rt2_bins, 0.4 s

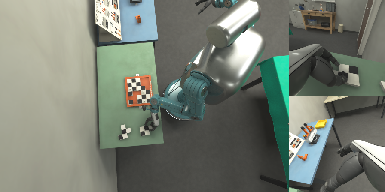R 319 -371 247, 51 63 -59, 54 -77 -35, 96, tips 15 -12 123, 21 106 124, 4 106 125. L 131 509 45, 18 66 -73, 96 -27 0, 21, tips 15 -22 125, 15 -71 126, 6 -44 74. Base. Camera 97 578 1399, 14 -17 -98, -82 -58 -1

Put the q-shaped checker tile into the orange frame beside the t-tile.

0 128 128 128 128 128 128 0 128 128 128 128 128 128 128 128 128 130 134 117 128 128 130 232 128 121 128 128 135 128 128 128 128 128 128 128
